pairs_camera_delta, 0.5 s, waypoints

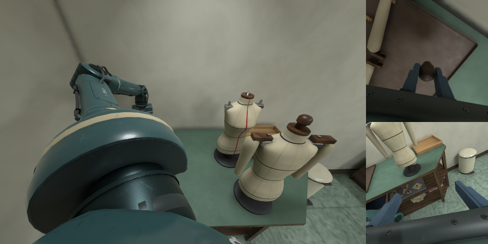R 407 450 60, 15 -20 97, 97 19 -11, 110. L -241 6 786, -5 83 56, 95 -13 27, 30. Base. Head 61 37. Camera 1375, 0 -80 -60

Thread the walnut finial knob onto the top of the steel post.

R: position x=+0 y=+0 z=+0 | L: position x=+86 y=-81 z=-40 rotation rx=-0.2 ry=-9.7 rz=-6.4 grip=-30 | base forward=+0 left=+0 turn_left=+0.0
